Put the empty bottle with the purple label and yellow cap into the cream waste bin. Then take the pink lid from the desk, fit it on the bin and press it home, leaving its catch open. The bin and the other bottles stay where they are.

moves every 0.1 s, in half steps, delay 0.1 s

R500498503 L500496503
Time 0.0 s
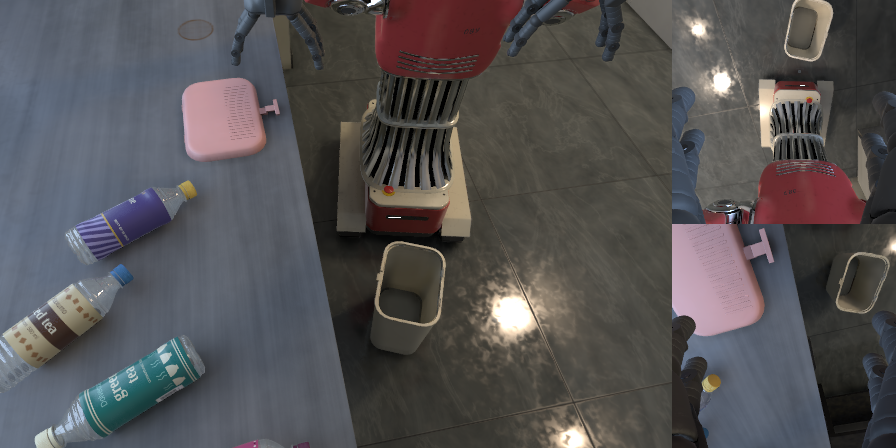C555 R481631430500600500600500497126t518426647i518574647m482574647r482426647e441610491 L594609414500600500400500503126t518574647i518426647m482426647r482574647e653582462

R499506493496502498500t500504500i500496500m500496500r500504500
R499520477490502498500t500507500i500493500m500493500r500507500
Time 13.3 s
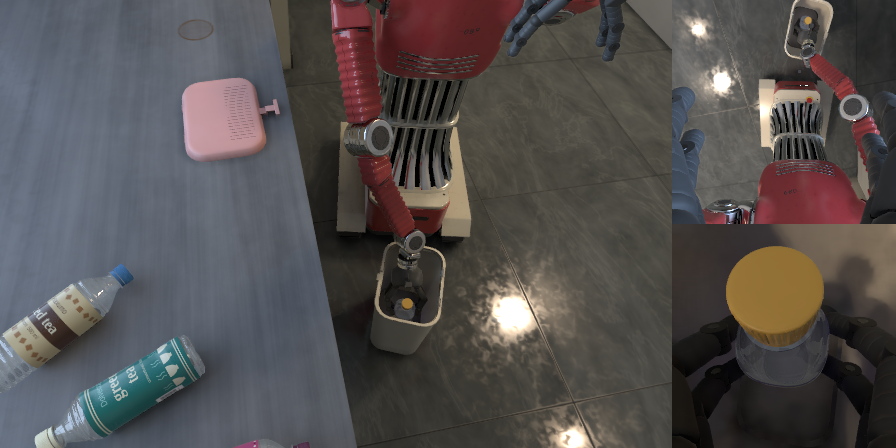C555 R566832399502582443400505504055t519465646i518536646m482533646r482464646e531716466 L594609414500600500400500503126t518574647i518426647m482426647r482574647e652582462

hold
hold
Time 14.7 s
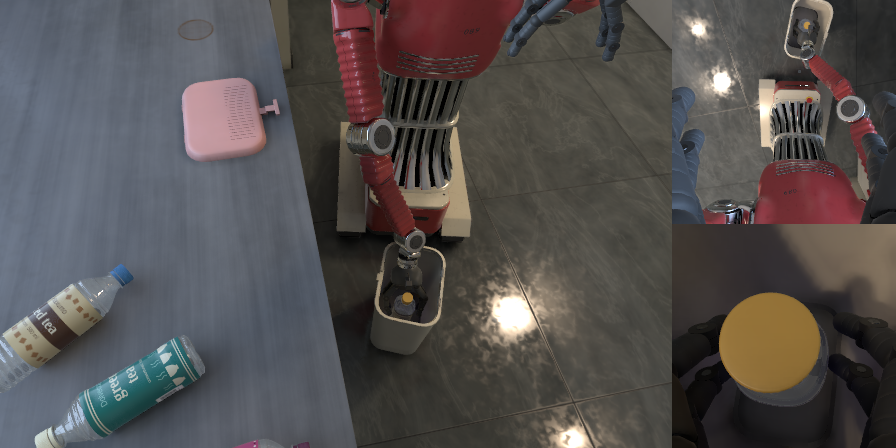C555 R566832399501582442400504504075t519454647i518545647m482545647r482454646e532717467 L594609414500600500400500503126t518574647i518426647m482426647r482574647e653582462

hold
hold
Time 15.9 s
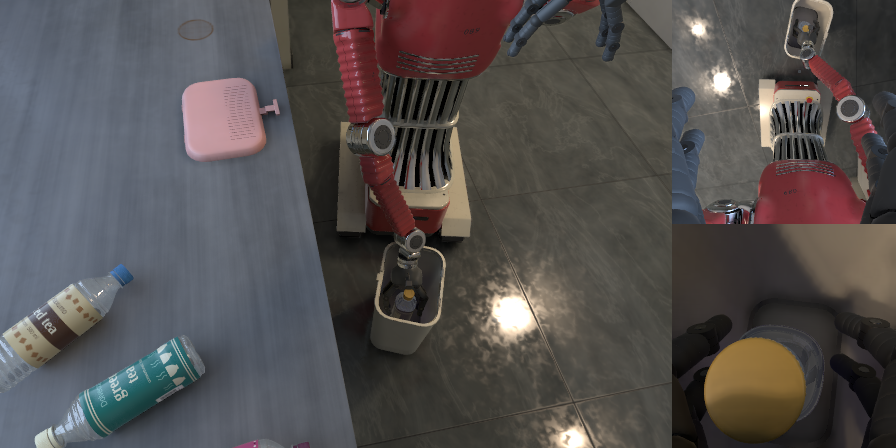C555 R566832399501582442400504504076t519454647i518546646m482546647r482454646e532717467 L594609414500600500400500503126t518574647i518426647m482426647r482574647e653582462

hold
R500484487505500493500
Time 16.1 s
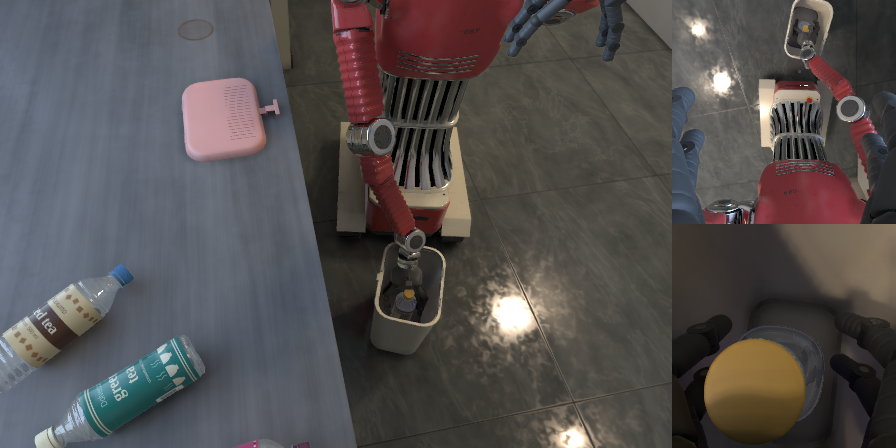C555 R566832399501582442400504504076t519454647i518546646m482546647r482454646e532717467 L594609414500600500400500503126t518574647i518426647m482426647r482574647e653582462

R500468476509500489500
R498452467514502483500
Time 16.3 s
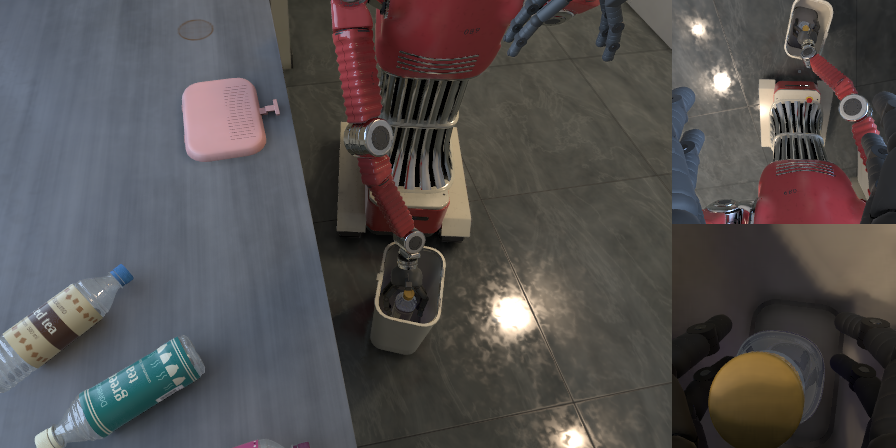C555 R566830397504583444400507504076t519454647i518546646m482546647r482454646e530716465 L594609414500600500400500503126t518574647i518426647m482426647r482574647e653582462

R498442470519502476500e439444434
R494426468522504473500e429432435
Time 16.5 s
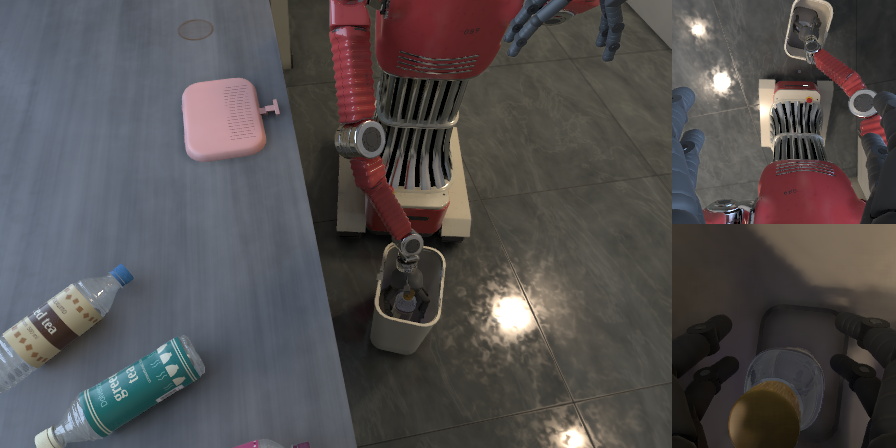C555 R566825394509586449401514506076t519454647i518546646m482546647r482454646e524712459 L594609414500600500400500503126t518574647i518426647m482426647r482574647e653582462

R494412471525506476500e428430443
R495402473524512485500
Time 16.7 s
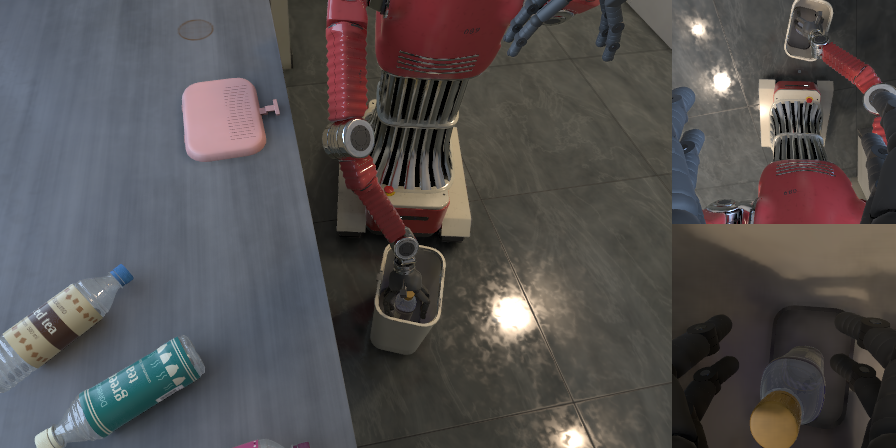C555 R566817391517588456403523509076t519454647i518546646m482546647r482454646e517704452 L594609414500600500400500503126t518574647i518426647m482426647r482574647e653582462

R498400476523518493500t500498500i500502500m500502500r500499500
R500402482524524500500t500495500i500505500m500505500r500495500
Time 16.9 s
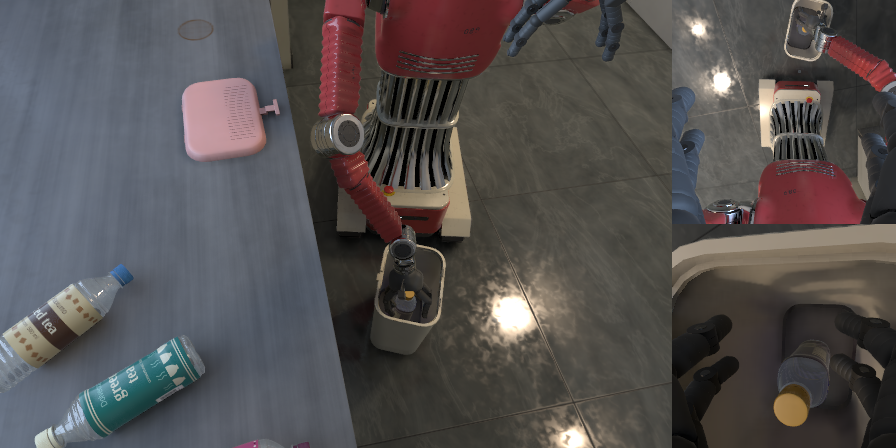C555 R566807388519591463405526517076t519454647i518546646m482546647r482454646e510696446 L594609414500600500400500503126t518574647i518426647m482426647r482574647e653582462

R500404484522528507500t500492500i500509500m500508500r500492500
R501406489520530512500t500490500i500511500m500511500r500489500
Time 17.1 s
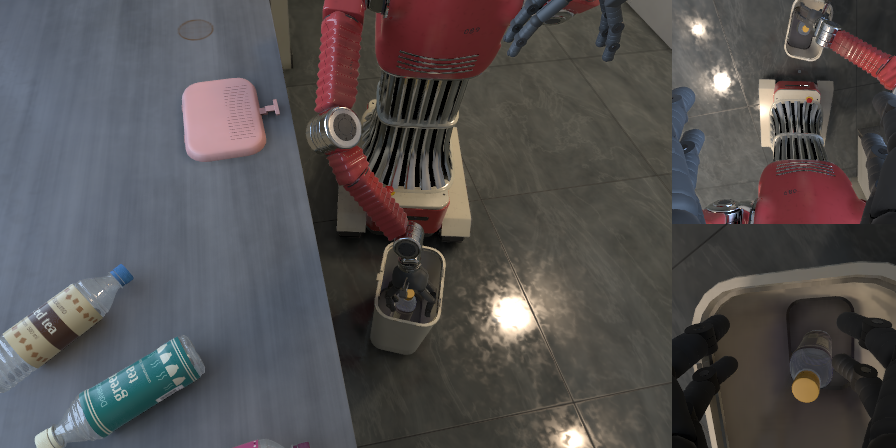C555 R565796386515594469407523528081t519451647i518548647m482549647r482452646e507688442 L594609413500600500400500503126t518574647i518426647m482426647r482574647e653582462

R498406491516530513500t500489500i500512500m500512500r500488500e509438474
R495408497513532512500t500488500i500512500m500512500r500488500
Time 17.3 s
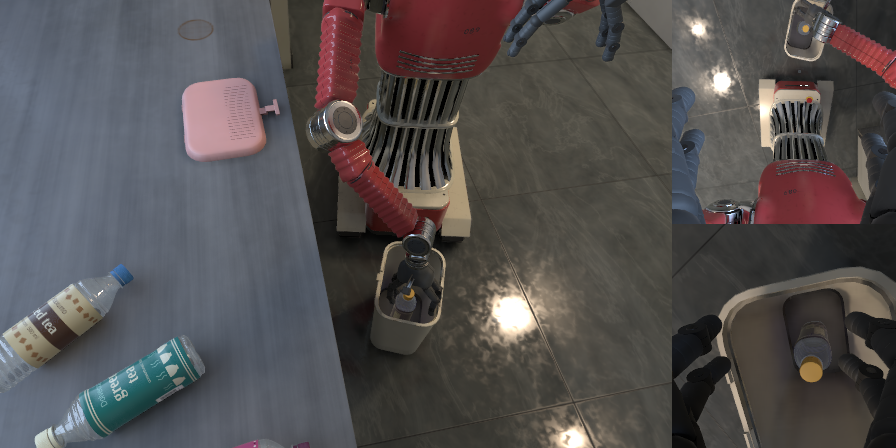C555 R565786385507597475410517540094t519445647i518555647m482555647r482445647e507682439 L594609413500600500400500503126t518574647i518426647m482426647r482574647e653582462

R488406502510534512500t500489500i500512500m500512500r500488500
R482404507508536509500t500487500i500511500m500511500r500488500
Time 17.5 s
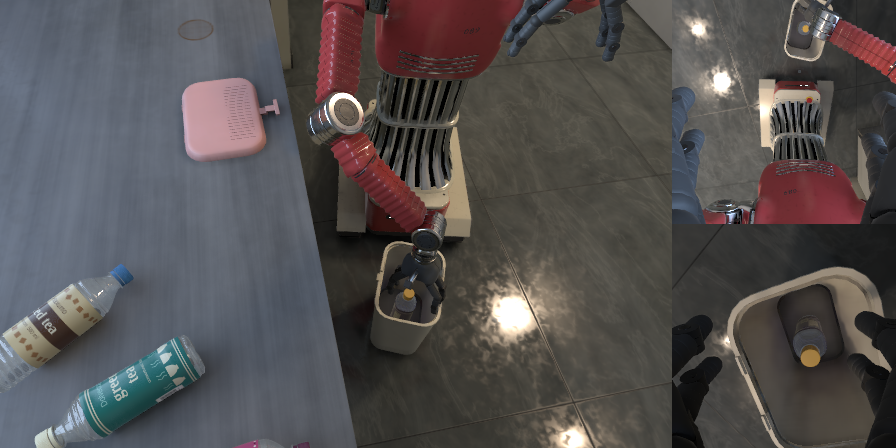C555 R564777385500598479415511552109t519437647i518562647m482562647r482438647e508675436 L594609413500600500400500503126t518574647i518426647m482426647r482574647e653582462

R472402511506536508500t500490500i500510500m500510500r500490500
R463404516504536505500t500494500
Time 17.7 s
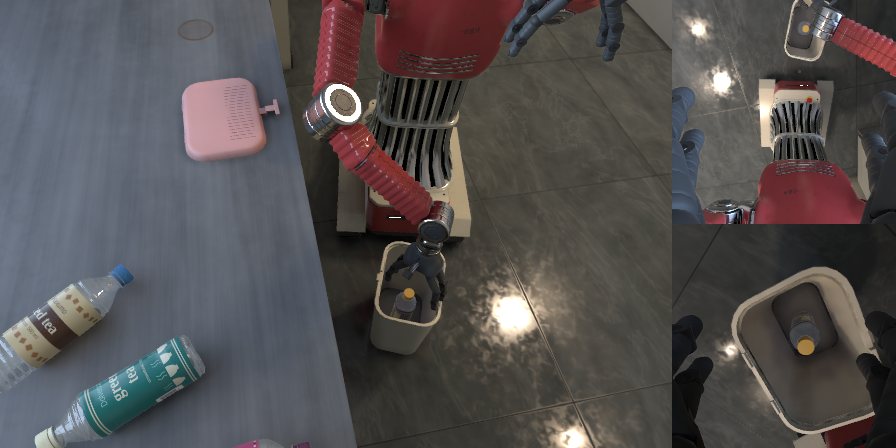C555 R562766386494598482423507563125t519429647i518570647m482570647r482430647e506668435 L594609414500600500400500503126t518574647i518426647m482426647r482574647e653582462

R457404521504536502500
R454406523503536500500e450434503
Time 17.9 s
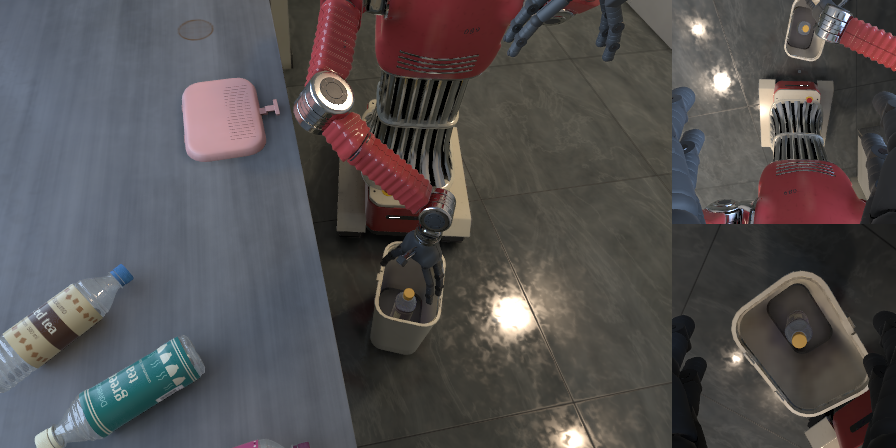C555 R557756388491598484432506573126t519426647i518574647m482574647r482426647e501661434 L594609414500600500400500503126t518574647i518426647m482426647r482574647e653582462

R451404523501538502500
R451406526500538500500
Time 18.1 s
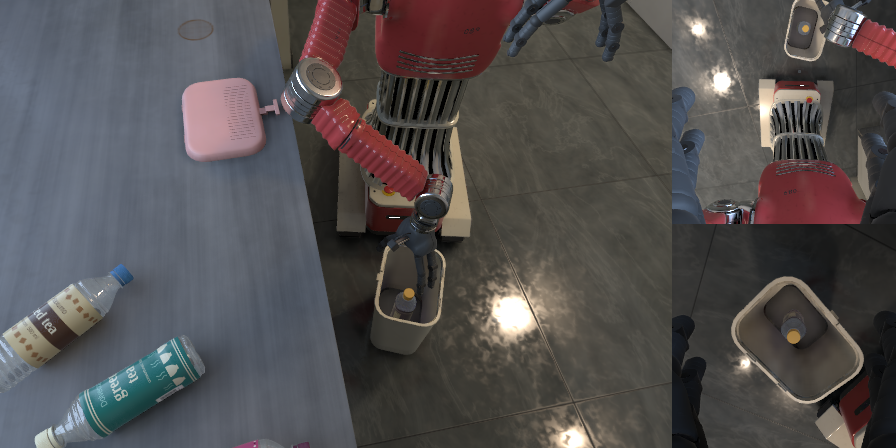C555 R552745391488598486443505582126t519426647i518575647m482574647r482426647e495654435 L594609413500600500400500503126t518574647i518426647m482426647r482574647e653582462

R452408527502536499500
R451408529499536498500
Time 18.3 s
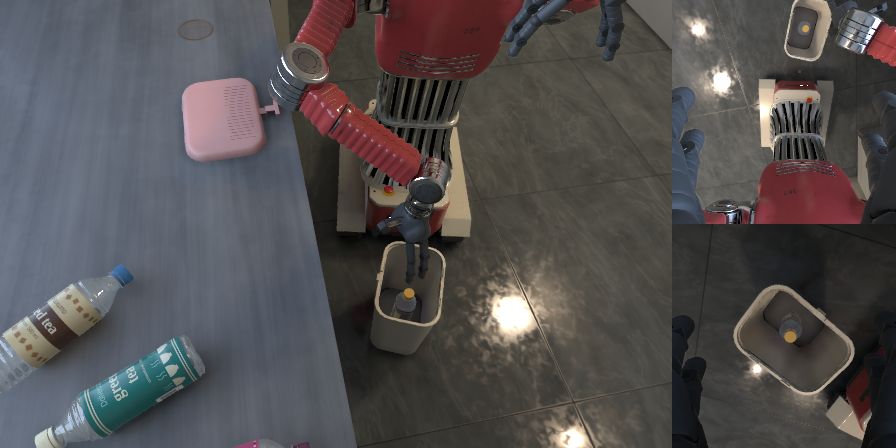C555 R546735394487598487455506589126t519426647i518575647m482574647r482426647e489647436 L594609413500600500400500503126t518574647i518426647m482426647r482574647e653582462

R452410527499538498500
R452408530499538498500
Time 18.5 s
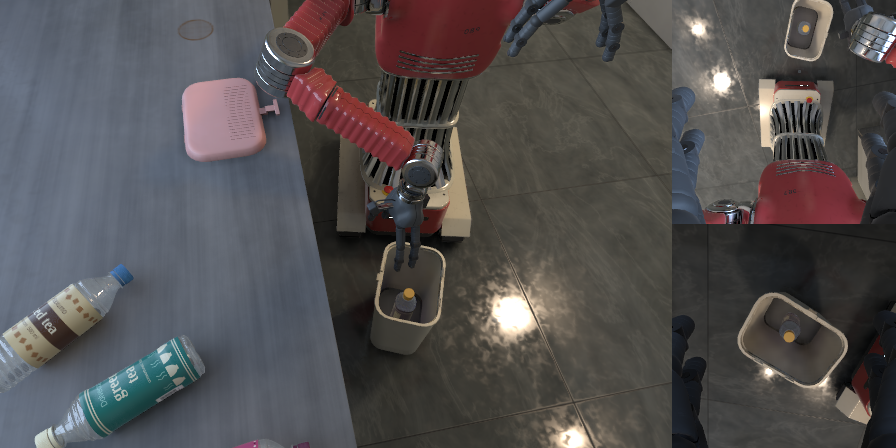C555 R541726397486598488468507595126t519426647i518575647m482574647r482426647e482641439 L594609414500600500400500503126t518574647i518426647m482426647r482574647e653582462

R452408530497538500500e455446530
R454412529497536500500
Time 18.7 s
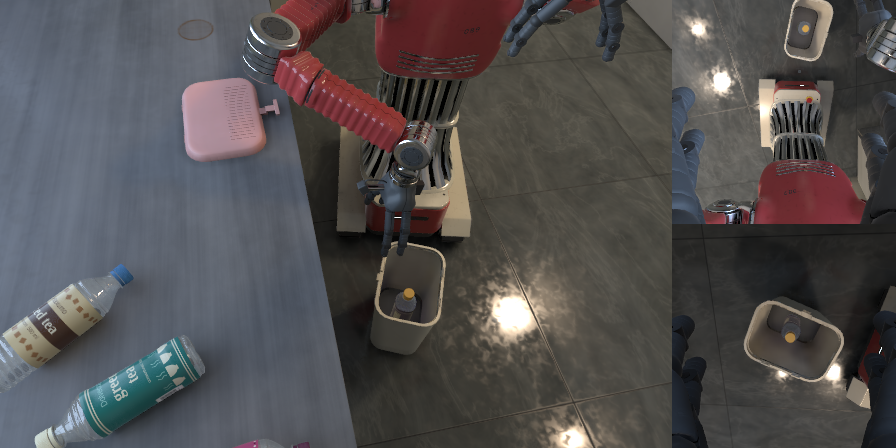C555 R536716400485598490482508598126t519426647i518575647m482574647r482426647e476636442 L594609413500600500400500503126t518574647i518426647m482426647r482574647e653582462

R454414529496536498500
R452416530496536498500
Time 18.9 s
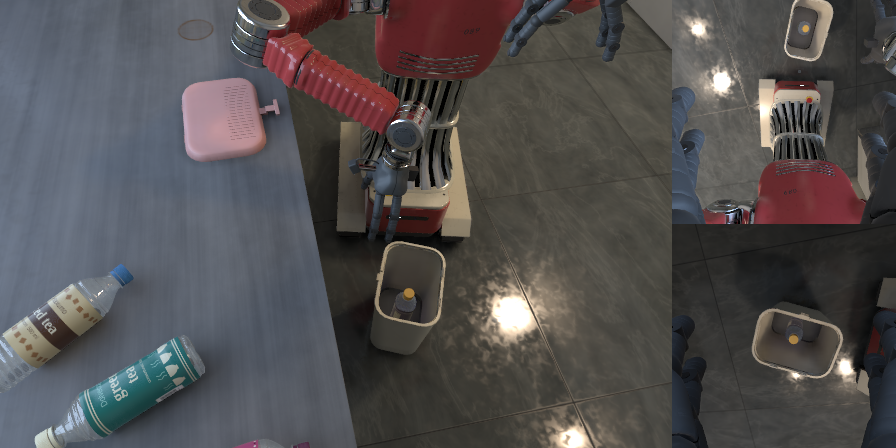C555 R531706403485598490496509599126t519426647i518575647m482574647r482426647e471630446 L594609413500600500400500503126t518574647i518426647m482426647r482574647e653582462

R452416530496536498500
R451418532496538498500
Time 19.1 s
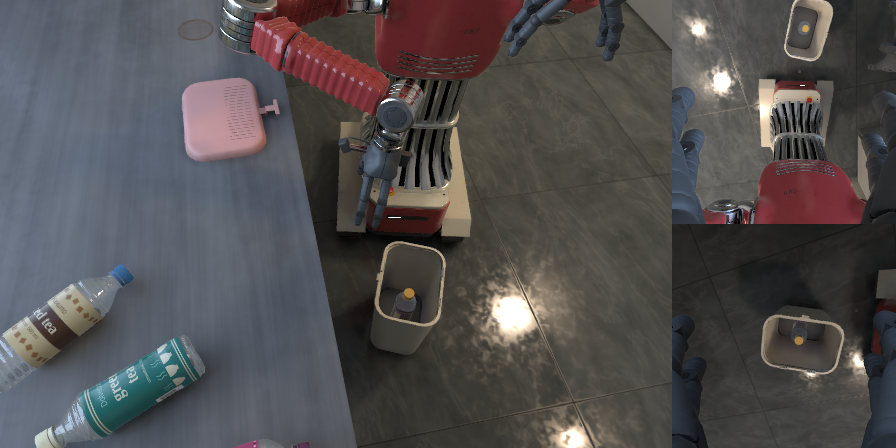C555 R525697407484598490510511599126t519426647i518575647m482574647r482426647e466626450 L594609414500600500400500503126t518574647i518426647m482426647r482574647e653582462

R449426530496536498500e459466548
R441432527497536497500
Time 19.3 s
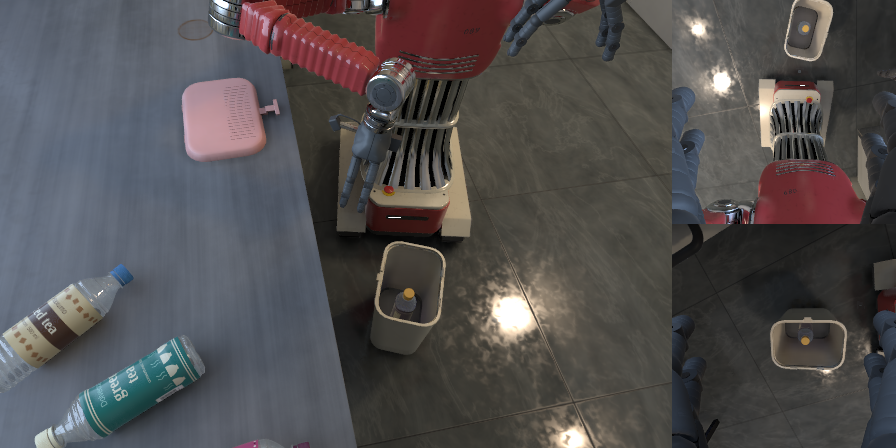C555 R520689410484598491524513596126t519426647i518575647m482574647r482426647e460623456 L594609414500600500400500503126t518574647i518426647m482426647r482574647e653582462

R436438526497538497500
R427452523499536496500
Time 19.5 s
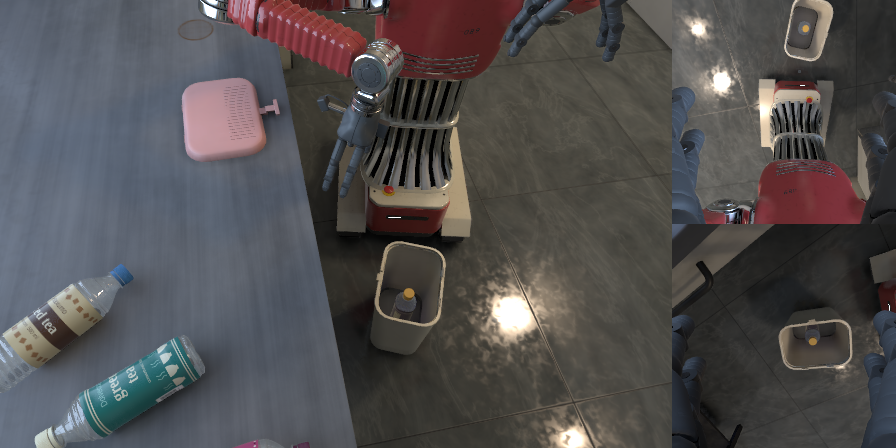C555 R513682413484598492538514592126t519426647i518575647m482574647r482426647e455619462 L594609414500600500400500503126t518574647i518426647m482426647r482574647e652582462

R419462522499536496500
R413470522499536496500
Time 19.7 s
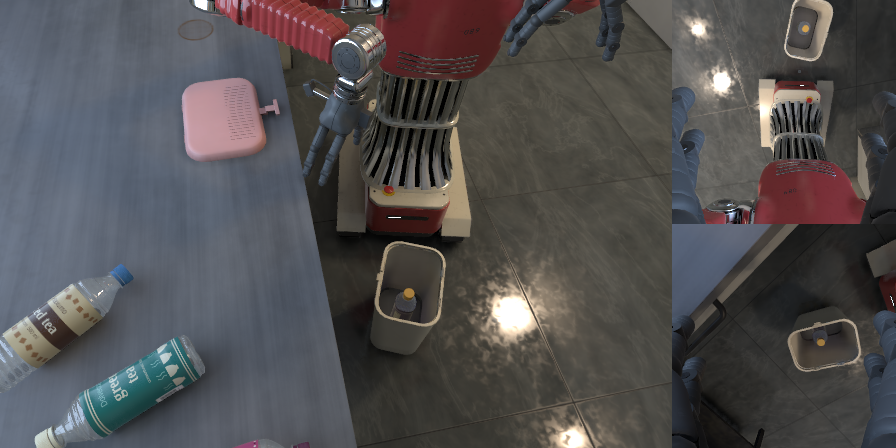C555 R505677415485599493551513585126t519426647i518575647m482574647r482426647e450619468 L594609414500600500400500503126t518574647i518426647m482426647r482574647e652582462

R412474520499536493500e454514563
R409476520501536492500
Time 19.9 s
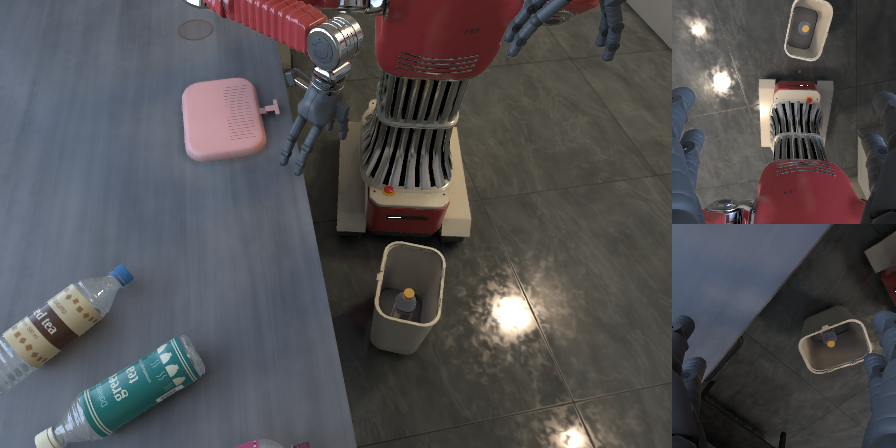C555 R495674417487599495562513577126t519426647i518575647m482574647r482426647e444621474 L594609413500600500400500503126t518574647i518426647m482426647r482574647e652582462

R410478521499536493500
R406480522499536493500
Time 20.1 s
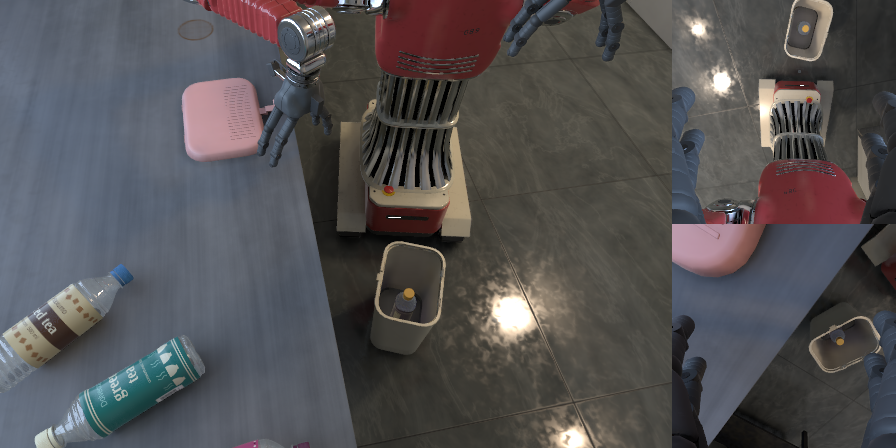C555 R485672420490599496573510568126t519426647i518575647m482574647r482426647e439623482 L594609414500600500400500503126t518574647i518426647m482426647r482574647e652582462

R406480522499536493500
R407480524499536493500
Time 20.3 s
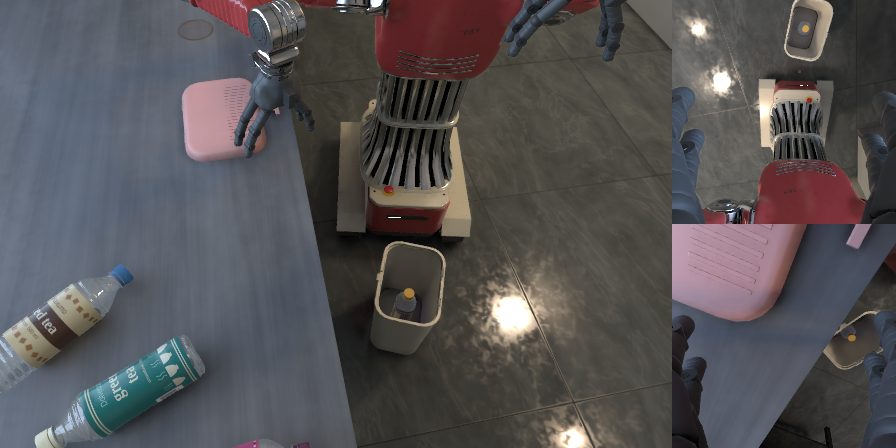C555 R475670422493600497581508557126t519426647i518575647m482574647r482426647e435627489 L594609414500600500400500503126t518574647i518426647m482426647r482574647e652582462

R409482525499536493500
R419482525499530493500
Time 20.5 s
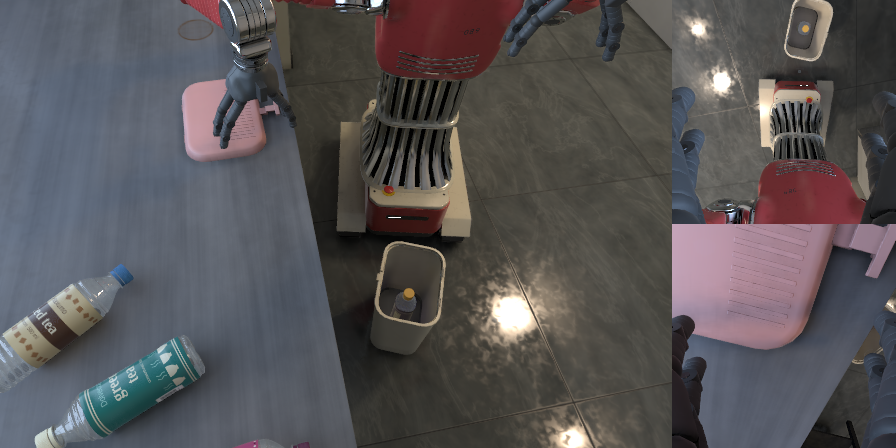C555 R465668425496600497589505545126t519426647i518575647m482574647r482426647e432630495 L594609413500600500400500503126t518574647i518426647m482426647r482574647e652582462

R432484522499526493500e488514539
R445486518499520496500
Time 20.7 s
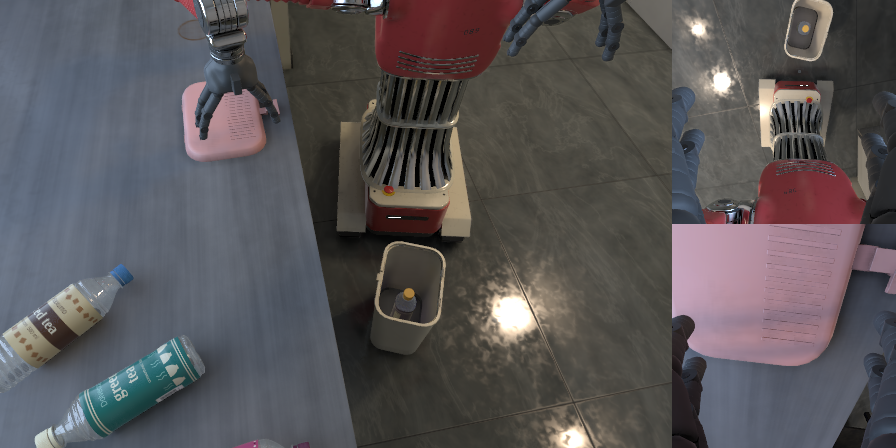C555 R456667427498600497594502535126t519426647i518575647m482574647r482426647e430634500 L594609414500600500400500503126t518574647i518426647m482426647r482574647e652582462

R462488514500514497500
R482494507
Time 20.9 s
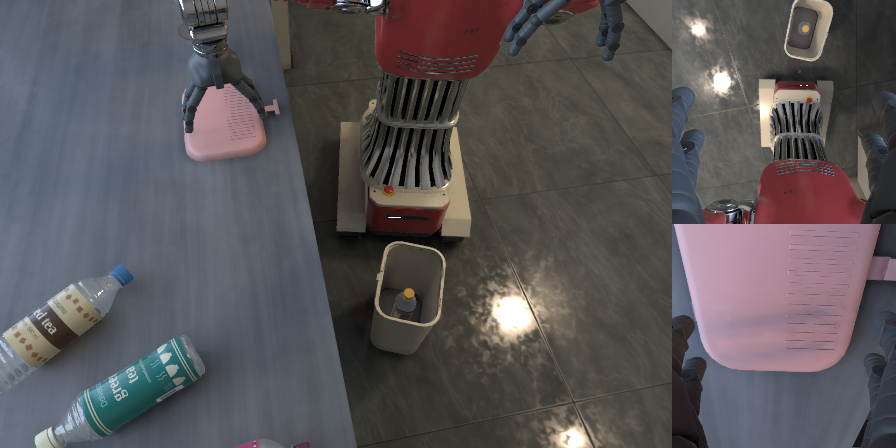C555 R451666429500600497596501529126t519426647i518575647m482574647r482426647e429635504 L594609414500600500400500503126t518574647i518426647m482426647r482574647e652582462

hold
hold
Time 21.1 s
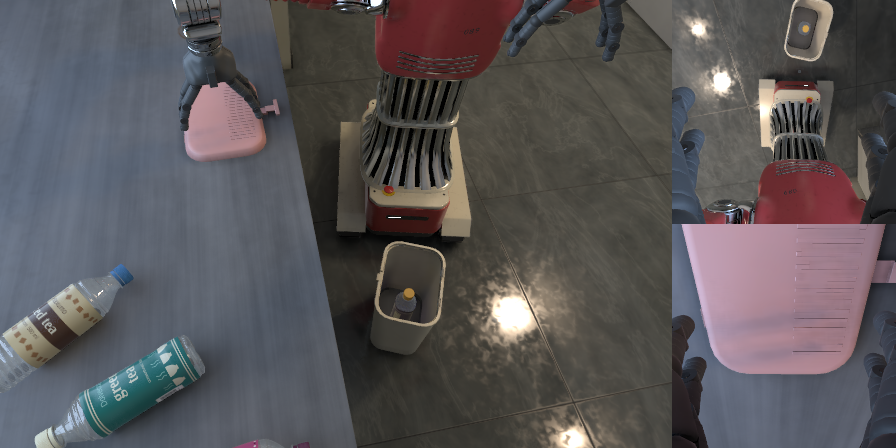C555 R449666429501600498596500527126t519426647i518575647m482574647r482426647e429635504 L594609413500600500400500503126t518574647i518426647m482426647r482574647e652582462

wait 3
Rt500496498i500504498m500504498r500496498
Rt500487492i500514493m500514493r500486493
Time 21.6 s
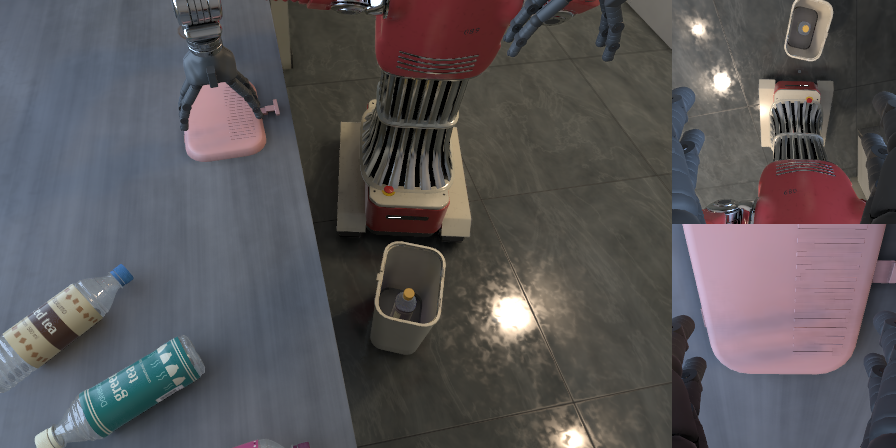C555 R449666429500600498596500527126t519426647i518575647m482574647r482426647e429635504 L594609414500600500400500503126t518574647i518426647m482426647r482574647e652582462

Rt500478485i500523486m500523486r500477486
Rt500477483i500524484m500524484r500476484
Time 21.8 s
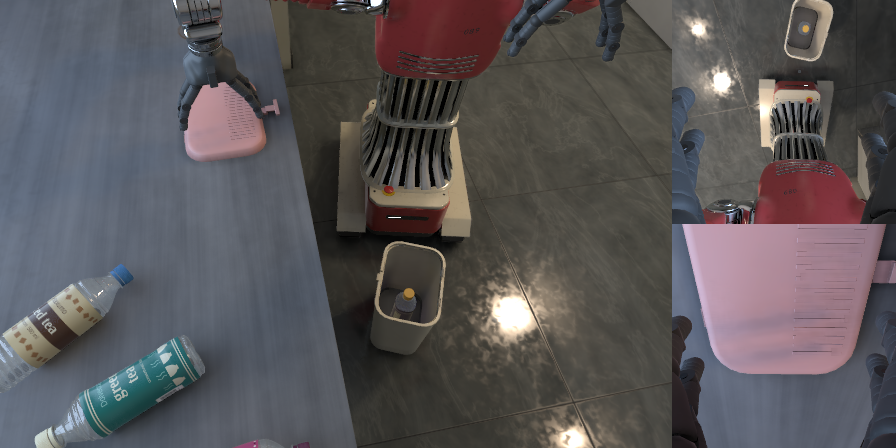C555 R449666429500600498596500527126t519421645i518578645m482578645r482422645e429635504 L594609414500600500400500503126t518574647i518426647m482426647r482574647e652582462

Rt500485487i500517487m500517487r500483487
hold
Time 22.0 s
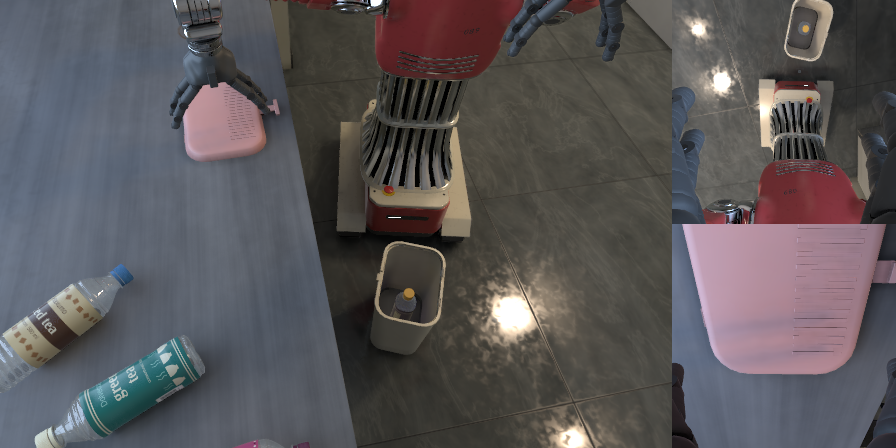C555 R450666429500600498596500527126t519406634i518594636m482594636r482407636e429635504 L594609414500600500400500503126t518574647i518426647m482426647r482574647e652582462

hold
Ri500501499
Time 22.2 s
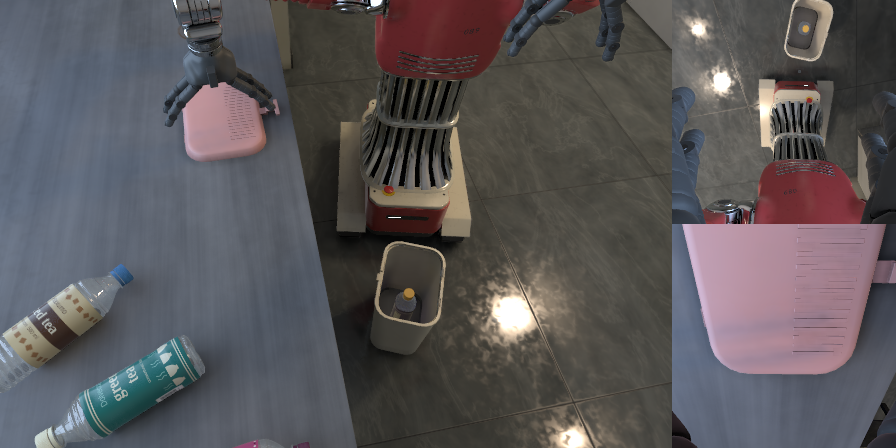C555 R450666429500600498596500527126t519399628i518601630m482601630r482399630e429635504 L594609414500600500400500503126t518574647i518426647m482426647r482574647e652582462

Rt500502501i500498501m500498501r500502501
R500504503500502500500i500497502m500497502r500503502
R498512504t500507505i500490507m500490507r500510507
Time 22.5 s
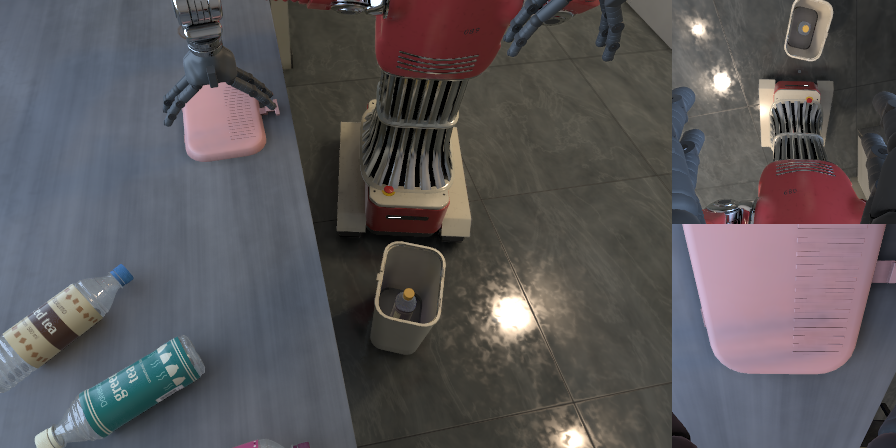C555 R450666429500600498596500527126t519400627i518602629m482602629r482399629e429635504 L594609414500600500400500503126t518574647i518426647m482426647r482574647e652582462

R500526503500502500500t500501501i500498501m500499501r500501500
R500538500500502500500t500500501r500499499
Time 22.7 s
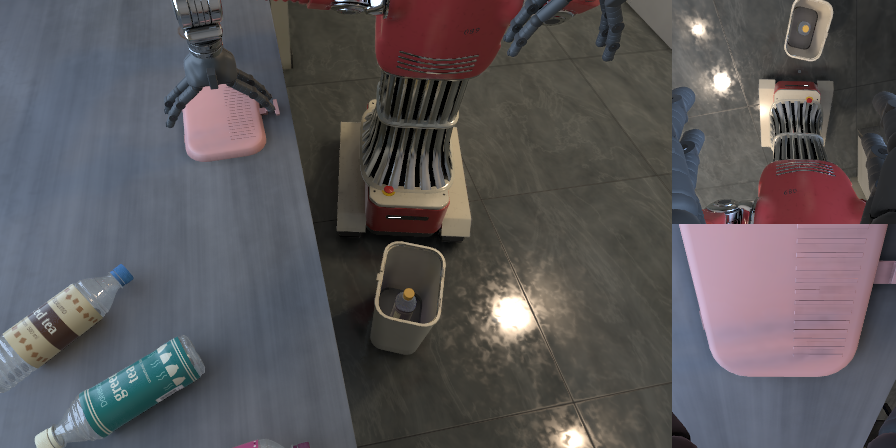C555 R449667429500600498597500526126t519402629i518599631m482599631r482402632e428636505 L594609414500600500400500503126t518574647i518426647m482426647r482574647e652582462

R500540500503502500500m500503498
R500536500503502500500
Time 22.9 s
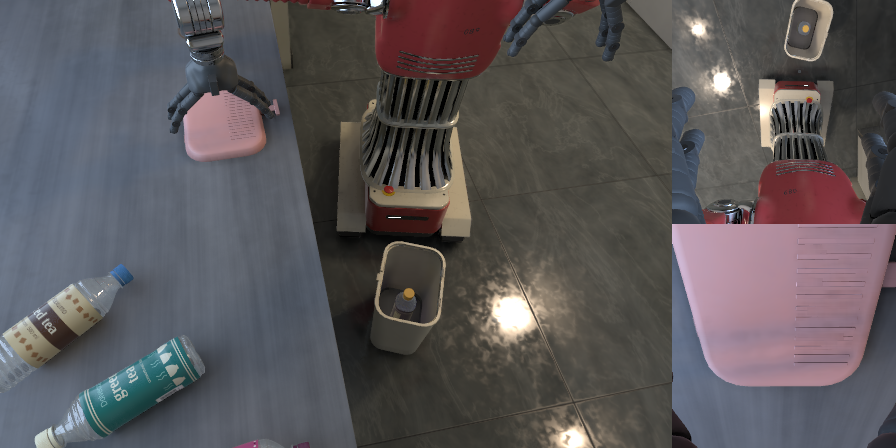C555 R449671429500600498597500525126t519403630i518597632m482598632r482404632e428638506 L594609414500600500400500503126t518574647i518426647m482426647r482574647e652582462

R500526500503502500500
R500516503
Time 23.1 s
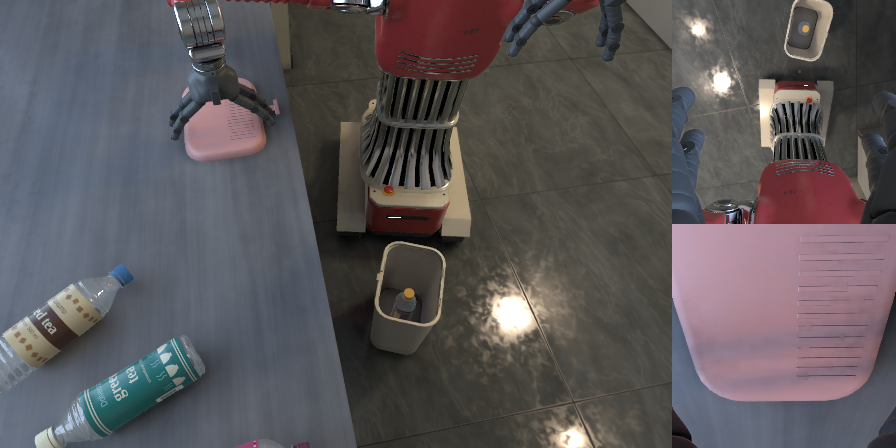C555 R449676429500600499597500525126t519402630i518598632m482599631r482402632e428639506 L594609413500600500400500503126t518574647i518426647m482426647r482574647e652582462

R500508503
hold
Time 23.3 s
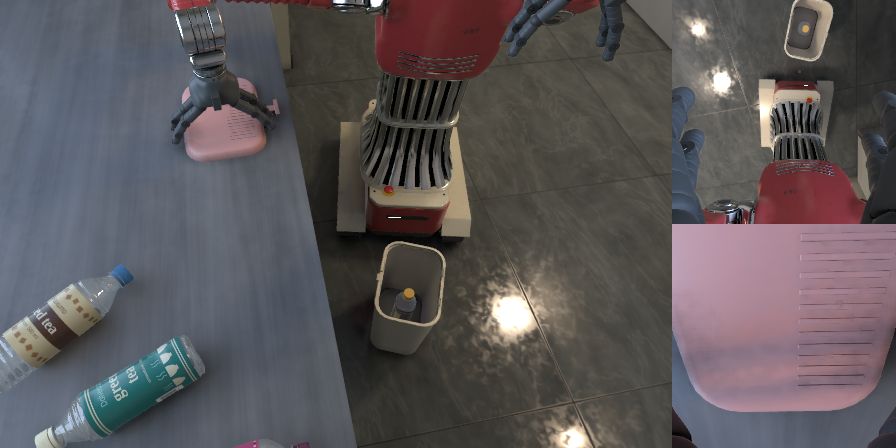C555 R449678429500600500597500524126t519402630i518598632m482599631r482402632e428639506 L594609413500600500400500503126t518574647i518426647m482426647r482574647e652582462

hold
Rt500504503i500498501m500499500r500502501
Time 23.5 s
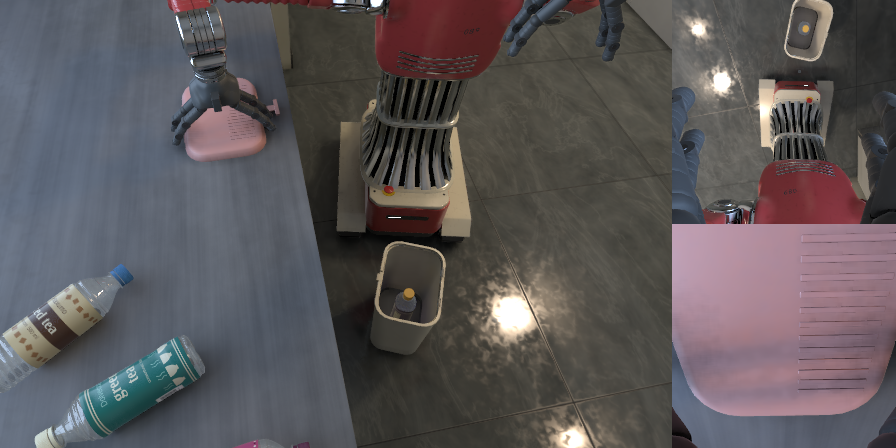C555 R449679429500600500597500524126t519402630i518598632m482599631r482402632e428639506 L594609414500600500400500503126t518574647i518426647m482426647r482574647e652582462

Rt500507505i500494503m500496502r500506503
Rt500507505m500495502
Rt500505504i500495503m500495503r500505503
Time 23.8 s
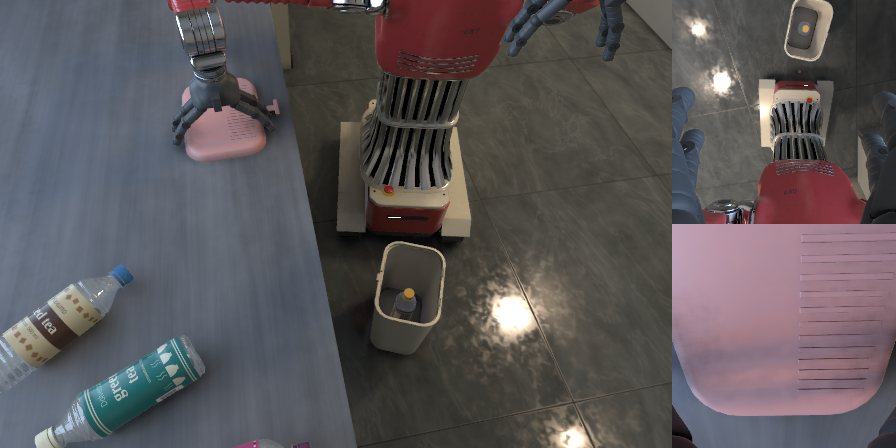C555 R449679429500600500597500524126t519405632i518595633m482597632r482404633e428639506 L594609414500600500400500503126t518574647i518426647m482426647r482574647e652582462

Rt500503503i500494504m500495503r500506504
Rt500503503i500495504m500495504r500505504
